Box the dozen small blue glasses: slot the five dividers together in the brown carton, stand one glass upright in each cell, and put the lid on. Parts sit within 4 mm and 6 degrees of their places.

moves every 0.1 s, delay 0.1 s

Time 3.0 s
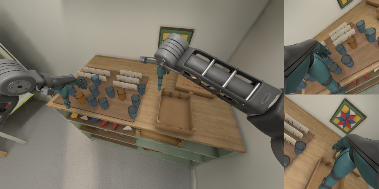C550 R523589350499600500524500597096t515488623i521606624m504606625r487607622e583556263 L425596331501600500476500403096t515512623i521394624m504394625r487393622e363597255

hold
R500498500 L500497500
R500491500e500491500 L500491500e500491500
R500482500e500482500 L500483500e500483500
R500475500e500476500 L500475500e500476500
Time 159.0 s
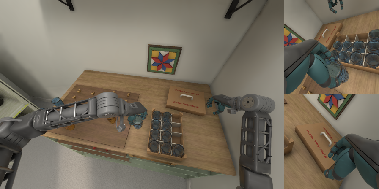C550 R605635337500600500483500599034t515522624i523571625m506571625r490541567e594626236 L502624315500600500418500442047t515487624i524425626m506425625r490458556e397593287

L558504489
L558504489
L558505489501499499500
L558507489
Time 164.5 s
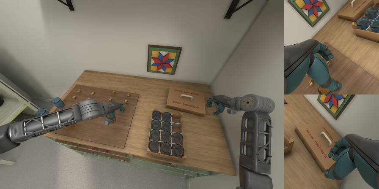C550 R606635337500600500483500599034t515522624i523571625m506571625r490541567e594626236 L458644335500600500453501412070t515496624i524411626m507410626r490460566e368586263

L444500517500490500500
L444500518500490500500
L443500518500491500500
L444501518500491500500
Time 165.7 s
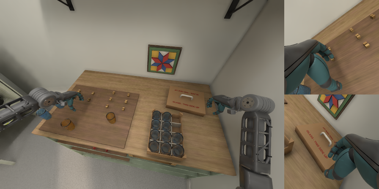C550 R606635337500600500483500599034t515522624i523571625m506571625r490541567e594626236 L390644355501600500490500401070t515496624i524411626m507410626r490460566e359576248

L444500517500491501500
L443500517500492500500
L444500518500493500500
L444500518501494500500
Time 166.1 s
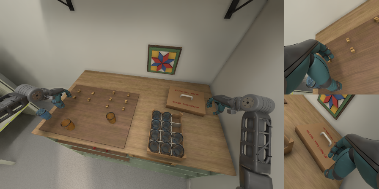C550 R605635337500600500483500599034t515522624i523571625m506571625r490541567e594626236 L370644361500600500501500400070t515496624i524411626m507410626r490460566e359577249

L446501518501496501500e509508517
L455504514500497501500e510507519
L467505512
L482505506
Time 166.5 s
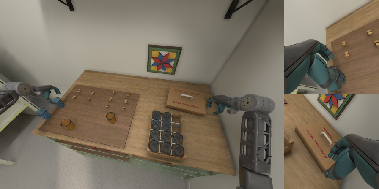C550 R605635337500600500483500599034t515522624i523571625m506571625r490541567e594626236 L347644368500600500508500400070t515496624i524411626m507410626r490460566e364581258

L493503502
hold
hold
hold
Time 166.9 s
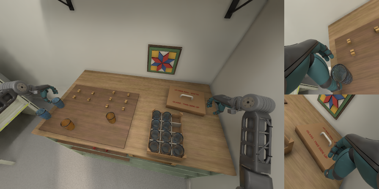C550 R605634337500600500483500599034t515522624i523571625m506571625r490541567e594626236 L344645369500600500508500400070t515496624i524411626m507410626r490460566e365582259

L501508499t500495500i500503500m500505500
L501516498
L501521498t500495500i500504500m500505500
L500519499t500495500i500503500m500505500
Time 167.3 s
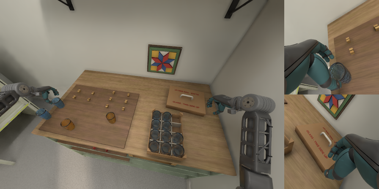C550 R606634337500600500483500599034t515522624i523571625m506571625r490541567e594626236 L344650368500600500508500400062t515492624i524414626m506415626r490460566e365583259

L500514500t500495500i500504500m500505500
L500509500t500496500i500504500m500505500
L500505500t500496500i500504500m500506500
Lt500496500i500505500m500506500
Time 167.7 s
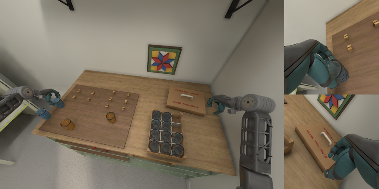C550 R606634337500600500483500599034t515522624i523571625m506571625r490541567e594626236 L344655369500600500508500400052t515487624i524419626m506421626r490460566e366584260

Lt500496500i500505500m500501500
Lt500501500i500506500m500500499
Li500506500
Lt500495499i499502499m500505499r500500499
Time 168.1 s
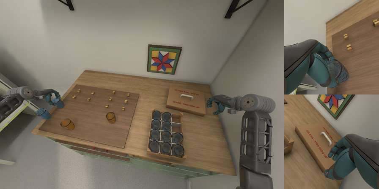C550 R606634337500600500483500599034t515522624i523571625m506571625r490541567e594626236 L344655369500600500508500400050t515488624i524424626m506422625r490460566e366585260

Lt500487499i499503499m500507499r500500497
L500499500t501482498i499505499m500508499
L501491500t501484498r500500497
L505481500i499507499m500509498r500500497
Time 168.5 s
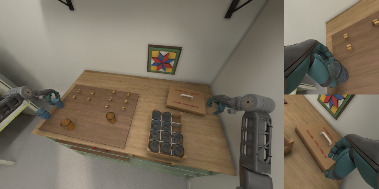C550 R606634337500600500483500599034t515522624i523571625m506571625r490541567e594626236 L344655368500600500508500400047t515485624i524423625m506423625r490460564e366584260

L518471498i499508499r500500497
L532467495r500500497
L546471493
L553477492r500499497
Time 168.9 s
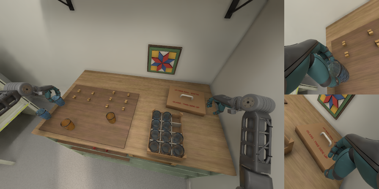C550 R606634337500600500483500599034t515522624i523571625m506571625r490541567e594626236 L353644367500600500508500400046t516485624i524424625m507423625r490460560e363580256

L557484492
L557487491
L558490491r500499498
L558491492
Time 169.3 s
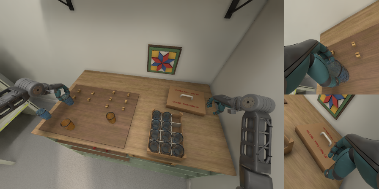C550 R606634337500600500483500599034t515522624i523571625m506571625r490541567e594626236 L379637363499600500508500400046t516485624i524424625m507423625r490459557e360577251

L559493492
L559494492r499498499
L559496491
L559496491500500500500e509503517
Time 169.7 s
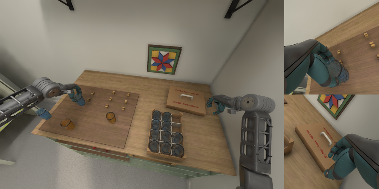C550 R606634337500600500483500599034t515522624i523571625m506571625r490541567e594626236 L399635361500600500508500400046t516485624i524424625m507423625r490457555e362578254

L558496492e511504519
L558496492
L558499491500500499500
L559499491
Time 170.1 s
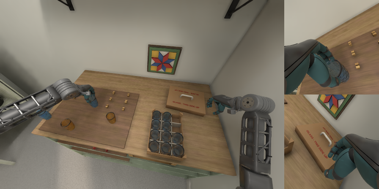C550 R605635337500600500483500599034t515522624i523571625m506571625r490541567e594626236 L423633357500600500508500400046t516485624i524424625m507423625r489456555e366580261

L558499491
L559498492
L559498492
L559499492e534511530
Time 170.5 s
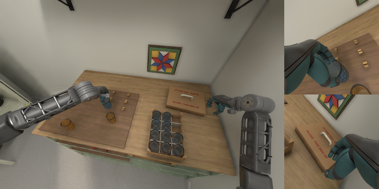C550 R606635337500600500483500599034t515522624i523571625m506571625r490541567e594626236 L447633354500600500508500400046t516485624i524424625m507423625r489456555e374586272

L558500492e536509529
L558500492e539508528
L558500491500499500500e542509526
L559499491e544508524
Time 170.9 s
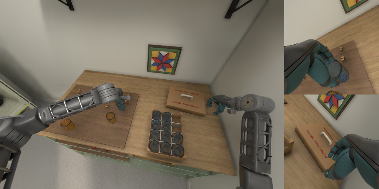C550 R605635337500600500483500599034t515522624i523571625m506571625r490541567e594626236 L473633350500600500509500400046t516485624i524424625m507423625r489456555e393591286

L559500492e547507522
L558500492501500500500e548506519
L558499492e549505516
L558499491e552502514
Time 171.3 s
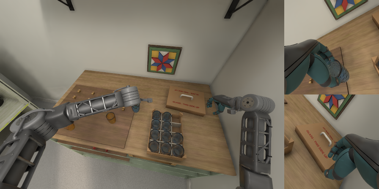C550 R606635337500600500483500599034t515522624i523571625m506571625r490541567e594626236 L494633347500600500509500400046t516485624i524424625m507423625r489456555e407593292

L558500491
L559500492
L559500492
L559499492e556497500
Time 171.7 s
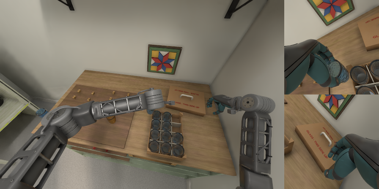C550 R605635337500600500483500599034t515522624i523571625m506571625r490541567e594626236 L518633344500600500509500400046t516485624i524424625m507423625r489456555e429594297

L558499491e556494497
L558499492e557492493
L559500491e558491488
L557501491e557483486
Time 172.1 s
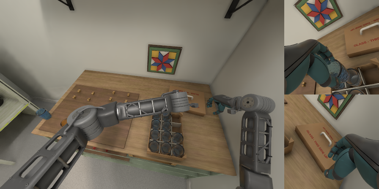C550 R605634337500600500483500599034t515522624i523571625m506571625r490541567e594626236 L541633341500600500509500400046t516485624i524424625m507423625r489456555e452592296

L547504493e547477487
L533506496501500500500e535483488
L517504499
hold
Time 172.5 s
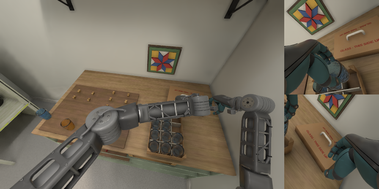C550 R605635337500600500483500599034t515522624i523571625m506571625r490541567e594626236 L559635338499600500509500400046t516485624i524424625m507423625r489456555e473585289

hold
hold
L500500500
L500501499
L500506498
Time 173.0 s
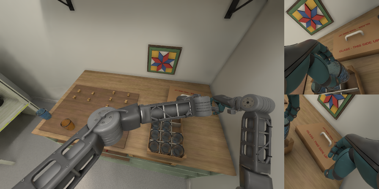C550 R606635337500600500483500599034t515522624i523571625m506571625r490541567e594626236 L559635338500600500509500400046t516485624i524424625m507423625r489456555e473585289

L499512497
L500521497
L500526499t500485498i500506499m499509497
L500529500
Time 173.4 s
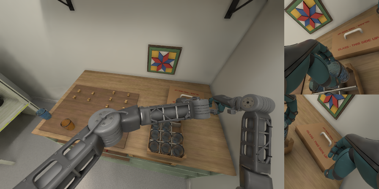C550 R605635337500600500483500599034t515522624i523571625m506571625r490541567e594626236 L559642337500600500509500400046t516485624i524424625m507423625r489456555e473589288

L500529500
L500526500
L500523500
L500518500
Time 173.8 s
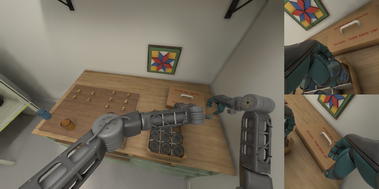C550 R606635337500600500483500599034t515522624i523571625m506571625r490541567e594626236 L559653337500600500510500400046t515485624i524424625m506424625r489456555e474594286

L500513500
L500506500
hold
hold
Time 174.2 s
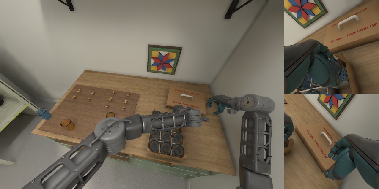C550 R606635337500600500483500599034t515522624i523571625m506571625r490541567e594626236 L559657337500600500509500400046t515485624i524424625m506424625r489456555e475596285

L500501500t500488499i499504500m500507499
L500502500t500496500i500501500m500502500
Lt500501500i500499500m500499500
Lt500503500i500497500m500497500
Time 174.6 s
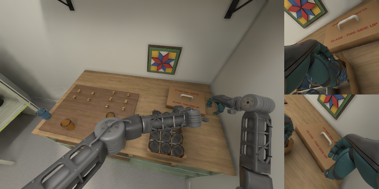C550 R606635337500600500483500599034t515522624i523571625m506571625r490541567e594626236 L559658337500600500510500400048t515486625i524423626m506422625r489456555e475596285

Lt500505500i500495500m500495500
L500499500t500511500i500487500m500488500r500502504
L498490500t500508500i500490500m500490500r500501505e496492505
L492481500m500494500r500501505
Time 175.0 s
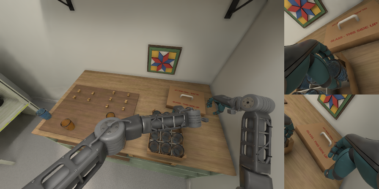C550 R606635337500600500483500599034t515522624i523571625m506571625r490541567e594626236 L559657337500600500509500400068t515495625i524412626m506412625r489458558e474595286

L474478502r500501506
L455481503
L442485503r501501504
L439488502t500499500e436495519
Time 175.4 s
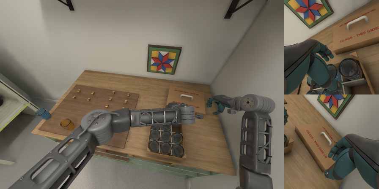C550 R605635337500600500483500599034t515522624i523571625m506571625r490541567e594626236 L547649338500600501509501400071t515496625i524411626m506411625r489459564e463593292

L439492502e437494513
L438494502e437496507
L438496502e439497502
L439497502e440496498
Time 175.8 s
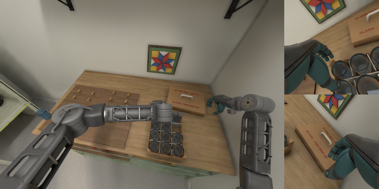C550 R605635337500600500483500599034t515522624i523571625m506571625r490541567e594626236 L519646339500600501509501400070t515496625i524411626m506411625r490459565e431592297

L439497502e443494494
L439497502499500500500
L439498502
L439498502
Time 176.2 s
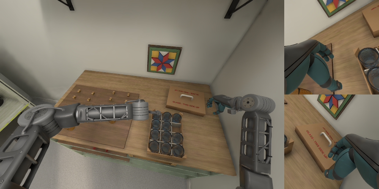C550 R606635337500600500483500599034t515522624i523571625m506571625r490541567e594626236 L498644339500600501509501400070t515496625i524411626m506411625r490459565e413590295

L440498502e448491478
L440499503e451489475
L439500503e452488471
L439500502
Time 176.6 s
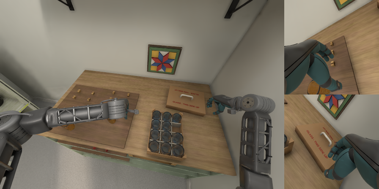C550 R606635337500600500483500599034t515522624i523571625m506571625r490541567e594626236 L470644340500600501509501400070t515496625i524411626m506411625r490459565e387585283

L439499502499501500500
L440499502
L439500503
L440501502
